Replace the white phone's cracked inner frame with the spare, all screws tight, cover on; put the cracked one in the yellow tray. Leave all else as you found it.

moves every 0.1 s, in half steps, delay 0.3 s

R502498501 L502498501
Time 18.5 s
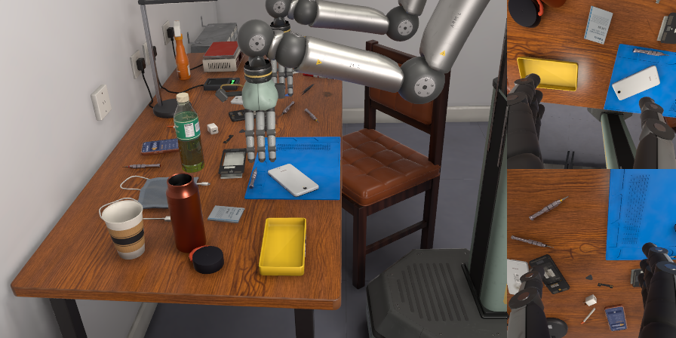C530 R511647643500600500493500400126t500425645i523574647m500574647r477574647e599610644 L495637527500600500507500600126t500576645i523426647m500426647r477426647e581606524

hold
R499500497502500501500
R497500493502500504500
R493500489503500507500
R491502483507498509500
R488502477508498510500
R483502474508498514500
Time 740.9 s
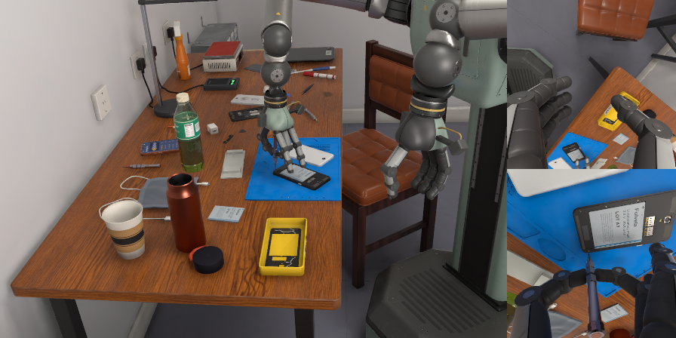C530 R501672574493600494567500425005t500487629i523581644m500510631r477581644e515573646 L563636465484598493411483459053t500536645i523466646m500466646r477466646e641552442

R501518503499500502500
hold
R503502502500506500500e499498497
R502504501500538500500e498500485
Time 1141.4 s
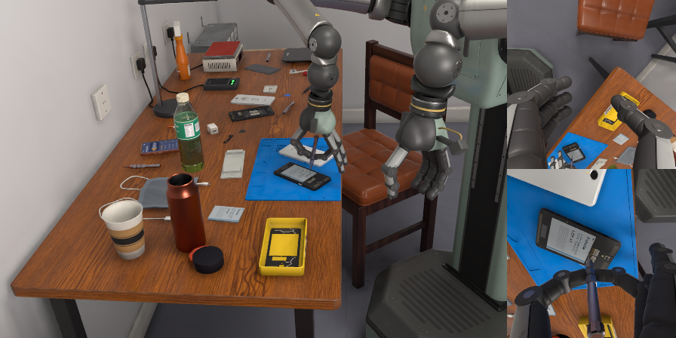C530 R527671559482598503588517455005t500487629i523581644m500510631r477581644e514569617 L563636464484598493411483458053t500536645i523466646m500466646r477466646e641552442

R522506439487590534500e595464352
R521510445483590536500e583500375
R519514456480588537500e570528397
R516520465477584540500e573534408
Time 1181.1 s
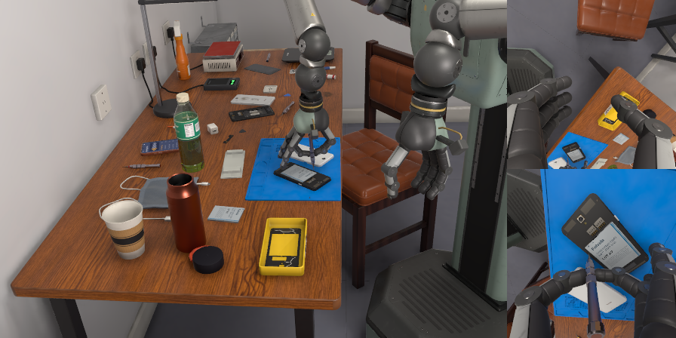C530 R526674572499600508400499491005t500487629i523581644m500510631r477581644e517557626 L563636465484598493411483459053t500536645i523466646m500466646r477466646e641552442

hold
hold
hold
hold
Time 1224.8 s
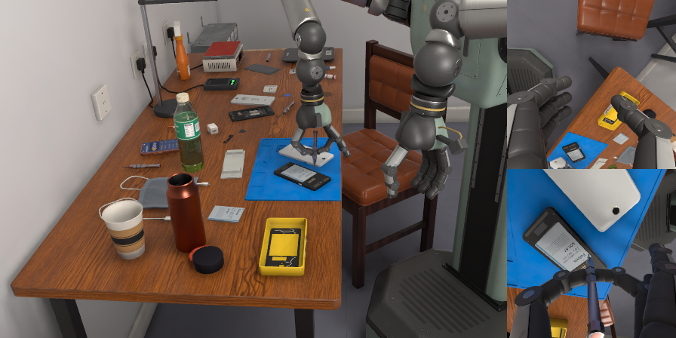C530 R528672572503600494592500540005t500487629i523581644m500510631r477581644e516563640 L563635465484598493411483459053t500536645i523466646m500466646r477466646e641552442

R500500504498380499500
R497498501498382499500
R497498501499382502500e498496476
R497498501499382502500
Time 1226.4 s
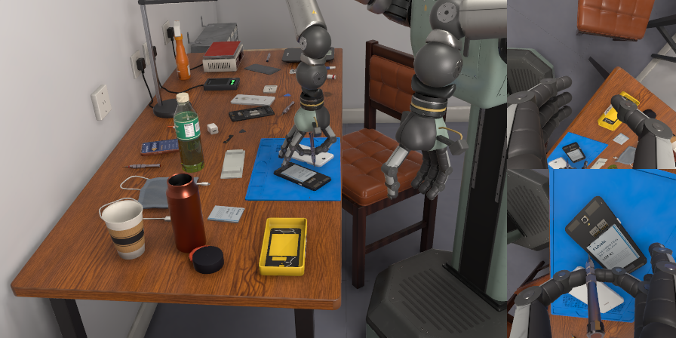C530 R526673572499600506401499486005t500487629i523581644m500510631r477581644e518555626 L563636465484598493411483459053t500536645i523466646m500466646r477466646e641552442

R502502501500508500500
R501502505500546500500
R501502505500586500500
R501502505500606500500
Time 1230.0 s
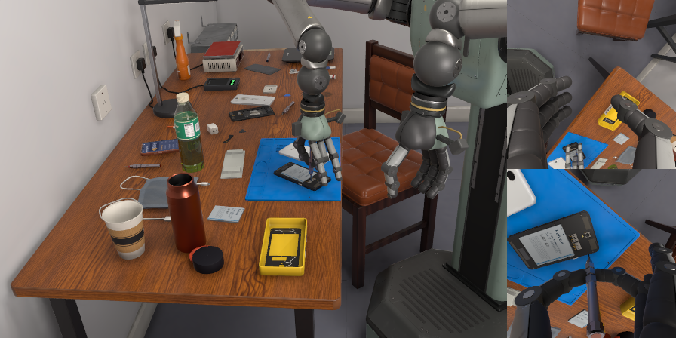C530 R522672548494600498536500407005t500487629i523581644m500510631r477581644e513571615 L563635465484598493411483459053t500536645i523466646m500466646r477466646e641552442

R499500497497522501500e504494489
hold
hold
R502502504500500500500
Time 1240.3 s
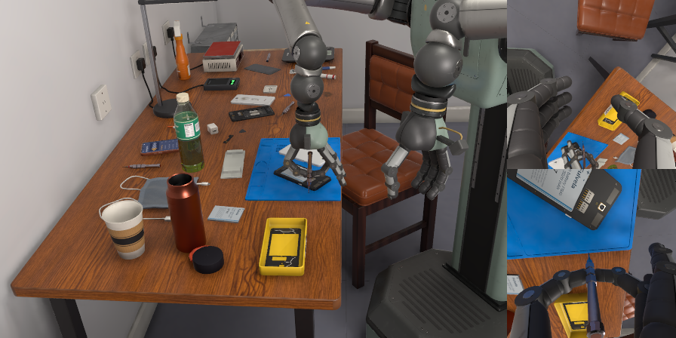C530 R522671541499600494599500487005t500487629i523581644m500510631r477581644e514570613 L563636464484598493411483458053t500536645i523466646m500466646r477466646e641552442

R492494525498400499500
R488492528498384499500e505472519
R487494530498384499500e509468508
R488494528500380500500
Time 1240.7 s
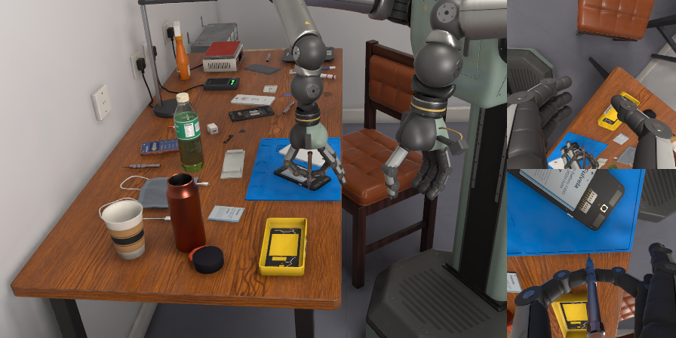C530 R521671544501600494597500523005t500487629i523581644m500510631r477581644e514568615 L563636464484598493411483459053t500536645i523466646m500466646r477466646e641552442

R486494527500380500500
R486492524500382500500
R485492526499382497500e514468488
R486494524499380497500e516466484
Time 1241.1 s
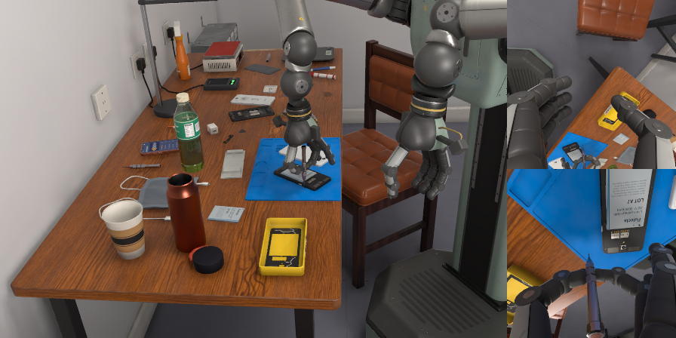C530 R519670549505600497553500585005t500487629i523581644m500510631r477581644e516561617 L563636465484598493411483459053t500536645i523466646m500466646r477466646e641552442

R484496528498380499500e515470486
R475504550500382500500e513472501
R463512571500382500500e507480520
R467514560498382499500e492508533
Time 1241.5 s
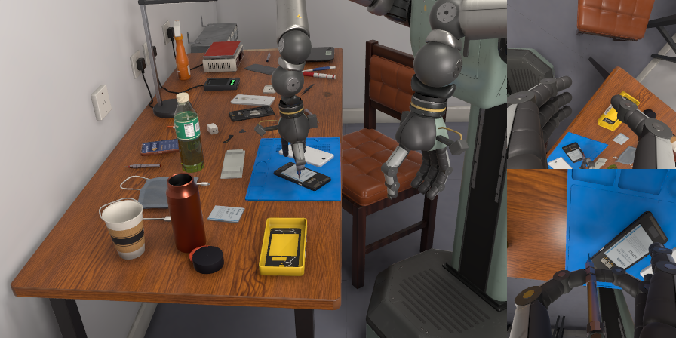C530 R515669555506600503457500590005t500487629i523581644m500510631r477581644e519554615 L563636464484598493411483458053t500536645i523466646m500466646r477466646e641552442

R480512537498390499500e489516522
R493508517500430500500e495508504
R500500504500474500500
R503498499
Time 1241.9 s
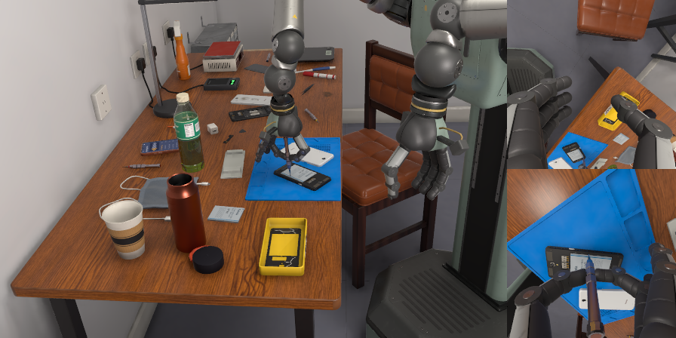C530 R508672566503600506407500536005t500487629i523581644m500510631r477581644e519553620 L563636465484598493411483459053t500536645i523466646m500466646r477466646e641552442

hold
R502500501500500500500
hold
hold
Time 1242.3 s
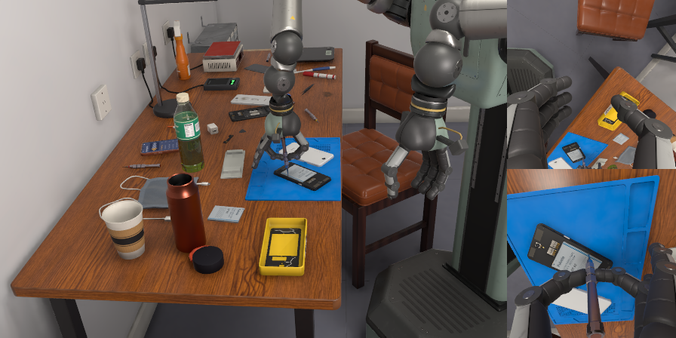C530 R508672567501600507401500515005t500487629i523581644m500510631r477581644e519553620 L563636464484598493411483458053t500536645i523466646m500466646r477466646e641552442

hold
R501498503
hold
hold
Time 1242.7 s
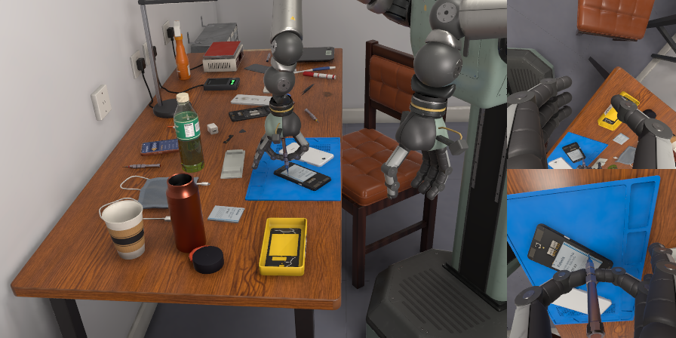C530 R508672567501600507401500515005t500487629i523581644m500510631r477581644e519553620 L563636465484598493411483459053t500536645i523466646m500466646r477466646e641552442

hold
hold
hold
hold
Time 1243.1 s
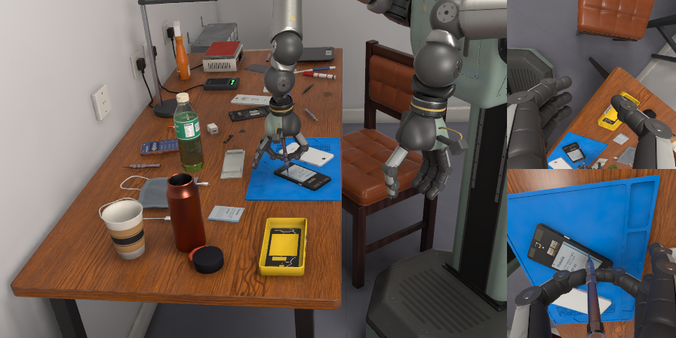C530 R508672567501600507401500515005t500487629i523581644m500510631r477581644e519553620 L563636465484598493411483459053t500536645i523466646m500466646r477466646e641552442

hold
hold
hold
hold
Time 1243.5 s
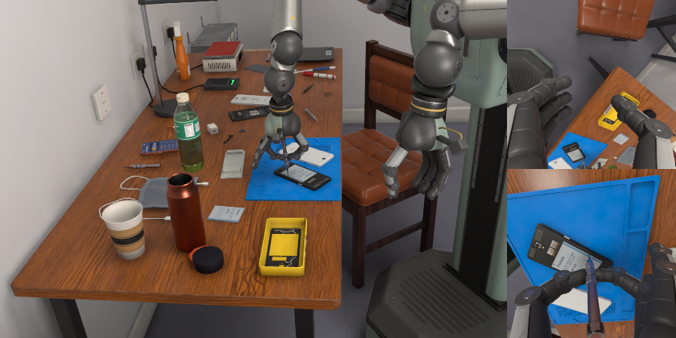C530 R508672567501600507401500515005t500487629i523581644m500510631r477581644e519553620 L563636465484598493411483459053t500536645i523466646m500466646r477466646e641552442

hold
hold
hold
hold
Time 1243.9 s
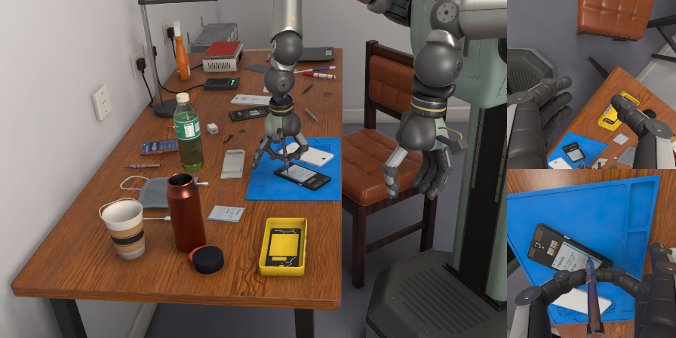C530 R508672567501600507401500515005t500487629i523581644m500510631r477581644e519553620 L563636465484598493411483459053t500536645i523466646m500466646r477466646e641552442

hold
hold
hold
hold
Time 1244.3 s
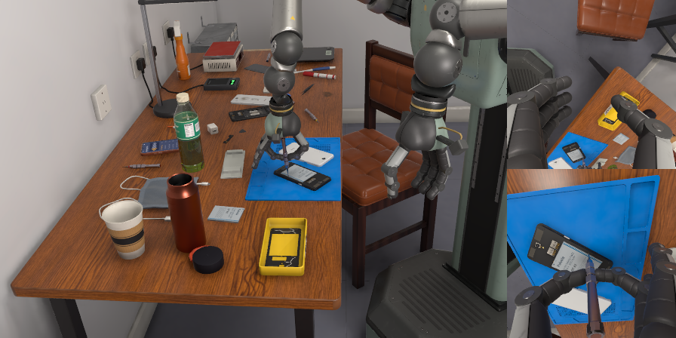C530 R508672567501600507401500515005t500487629i523581644m500510631r477581644e519553620 L563636465484598493411483459053t500536645i523466646m500466646r477466646e641552442

hold
hold
hold
hold
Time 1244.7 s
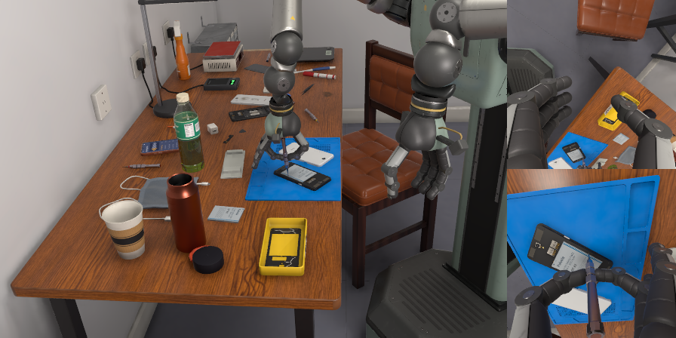C530 R508672567501600507401500515005t500487629i523581644m500510631r477581644e519553620 L563636465484598493411483459053t500536645i523466646m500466646r477466646e641552442

hold
hold
R501500503
R500504504499500502500e493514508
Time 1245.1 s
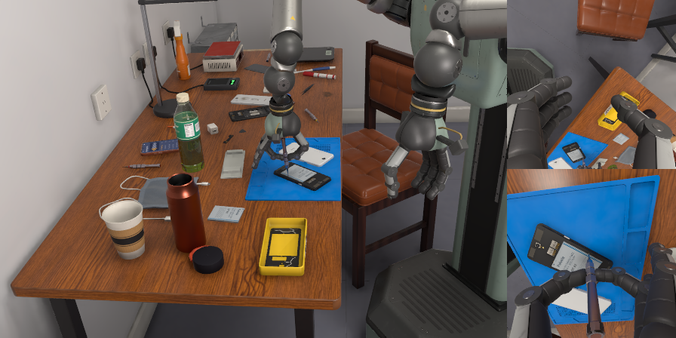C530 R508672567501600507401500515005t500487629i523581644m500510631r477581644e519553620 L563636465484598493411483459053t500536645i523466646m500466646r477466646e641552442

R500504504e490520513
R500502504e489520510
R498500503e492514509
R499500506e493514508
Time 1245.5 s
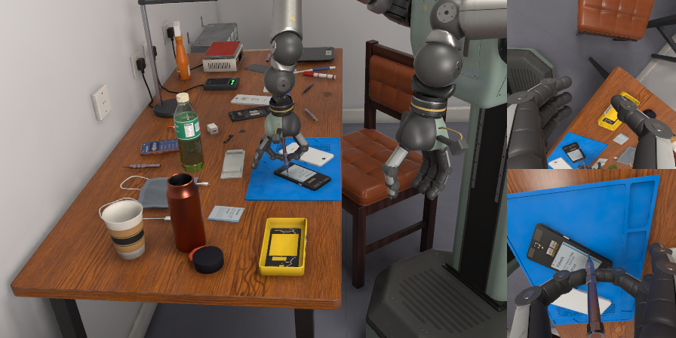C530 R508673567501600507401500515005t500487629i523581644m500510631r477581644e518555621 L563636464484598493411483459053t500536645i523466646m500466646r477466646e641552442

R499500506e493516508
R497500505e494514506
R497500505e497510505
hold
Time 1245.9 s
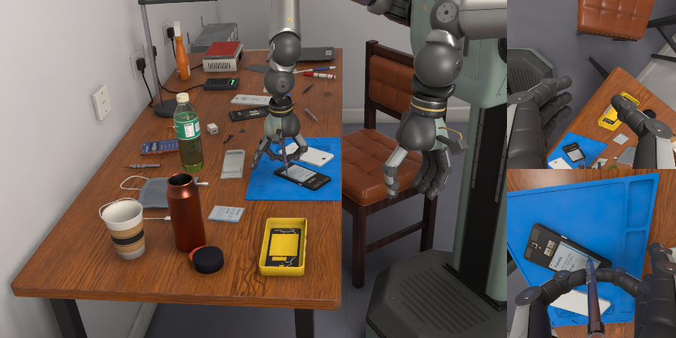C530 R507673568501600507401500515005t500487629i523581644m500510631r477581644e517558624 L563636464484598493411483459053t500536645i523466646m500466646r477466646e641552442

R500498504
hold
R501498503
hold
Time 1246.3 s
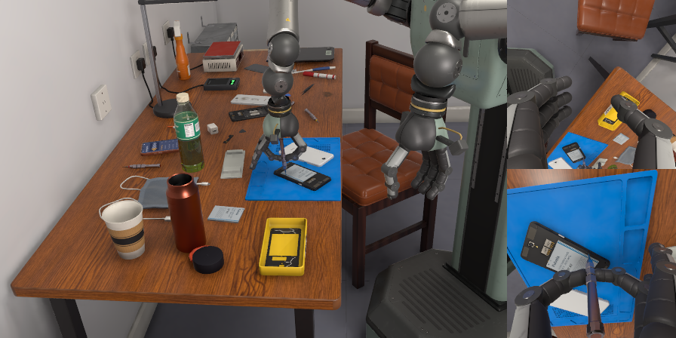C530 R506674568501600507401500515005t500487629i523581644m500510631r477581644e516559625 L563636465484598493411483459053t500536645i523466646m500466646r477466646e641552442

hold
hold
R501498503
hold
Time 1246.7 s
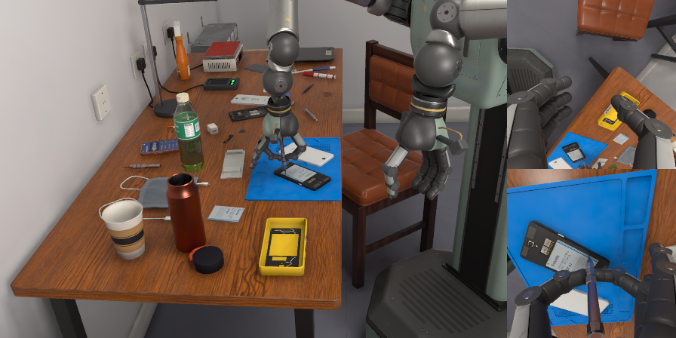C530 R506674569501600507401500515005t500487629i523581644m500510631r477581644e516559625 L563636465484598493411483459053t500536645i523466646m500466646r477466646e641552442

R502498504
hold
hold
hold
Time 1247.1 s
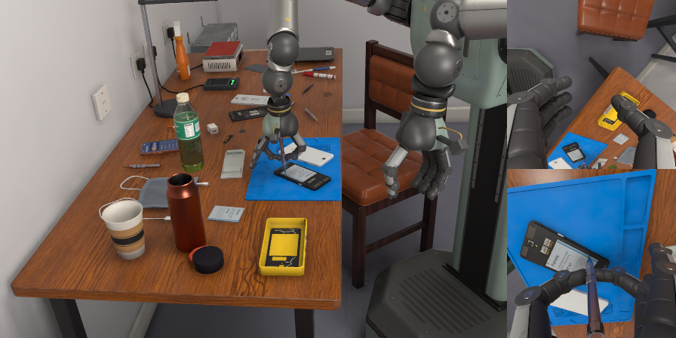C530 R506673569501600507401500515005t500487629i523581644m500510631r477581644e517559625 L563636465484598493411483459053t500536645i523466646m500466646r477466646e641552442

hold
R501498503
hold
hold
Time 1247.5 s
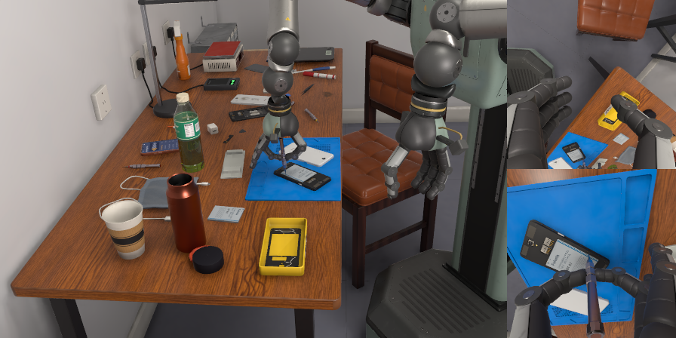C530 R506673569501600507401500515005t500487629i523581644m500510631r477581644e516559625 L563636465484598493411483459053t500536645i523466646m500466646r477466646e641552442

R502498501
hold
hold
hold
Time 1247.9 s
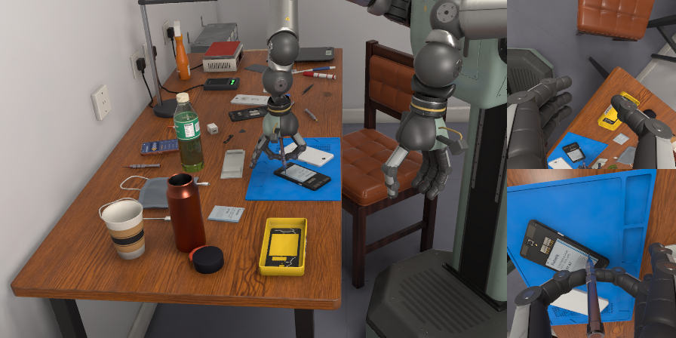C530 R506673569501600507401500515005t500487629i523581644m500510631r477581644e517559625 L563636465484598493411483459053t500536645i523466646m500466646r477466646e641552442

hold
hold
hold
R502498501
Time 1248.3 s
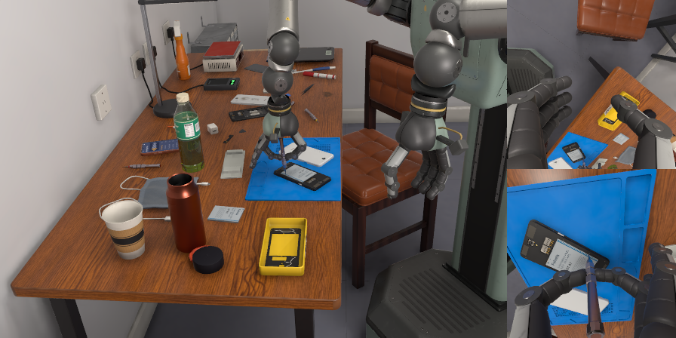C530 R506673569501600507401500515005t500487629i523581644m500510631r477581644e517559625 L563636465484598493411483459053t500536645i523466646m500466646r477466646e641552442

R503498499
R504498498
R504500500
hold
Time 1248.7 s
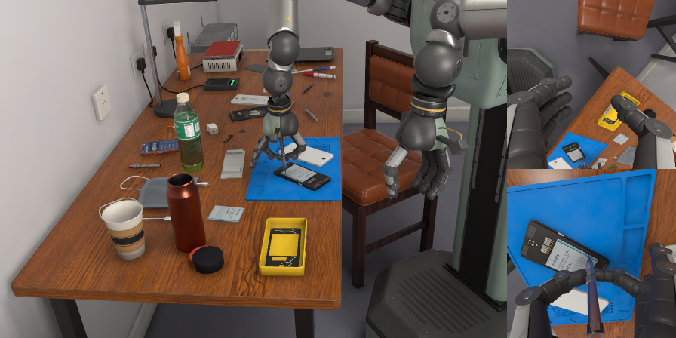C530 R506673569501600507401500515005t500487629i523581644m500510631r477581644e517559625 L563636465484598493411483459053t500536645i523466646m500466646r477466646e641552442

R502500501
hold
hold
hold
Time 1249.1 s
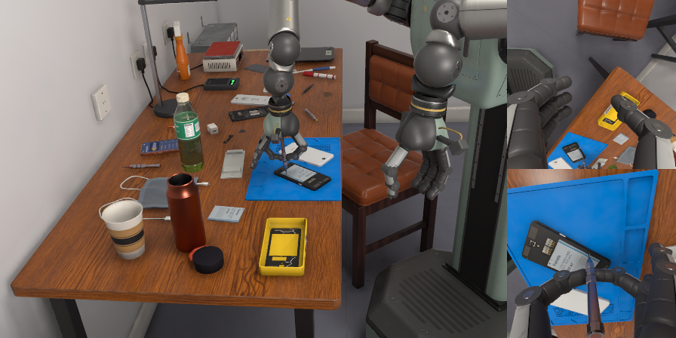C530 R507673568501600507401500515005t500487629i523581644m500510631r477581644e516559625 L563636465484598493411483459053t500536645i523466646m500466646r477466646e641552442

hold
hold
hold
hold
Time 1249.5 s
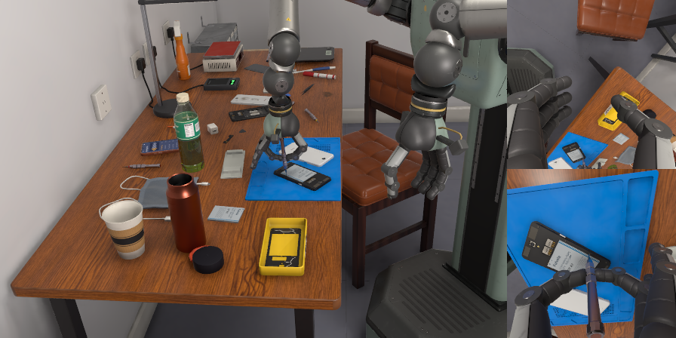C530 R507673568501600507401500515005t500487629i523581644m500510631r477581644e516559625 L563636465484598493411483459053t500536645i523466646m500466646r477466646e641552442

hold
R501496503
R501492503
R502490501
